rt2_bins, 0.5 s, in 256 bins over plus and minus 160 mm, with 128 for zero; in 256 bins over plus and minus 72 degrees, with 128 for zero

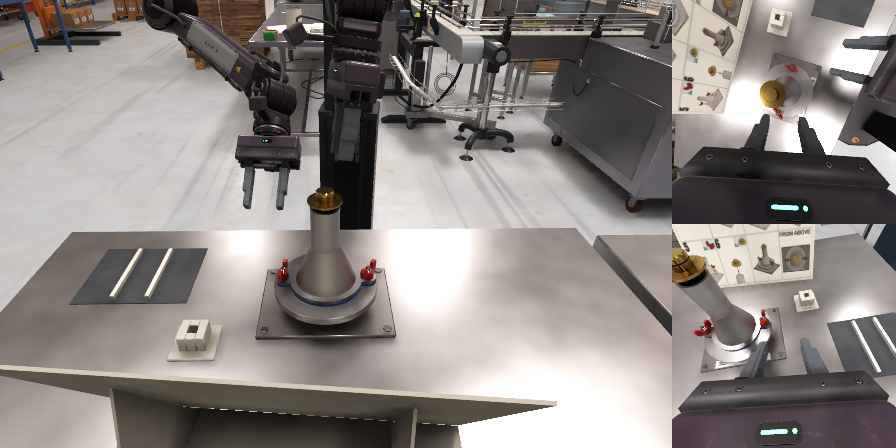R 446 -83 918, 76 6 -64, 8 -100 0, 47. L 489 61 1046, 24 -9 -97, -91 -36 -19, 40. Base. Camera 1079 142 1296, -83 -13 -54, -15 99 0

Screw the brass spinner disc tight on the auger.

0 128 128 128 128 128 128 146 102 138 136 121 111 129 162 128 128 128
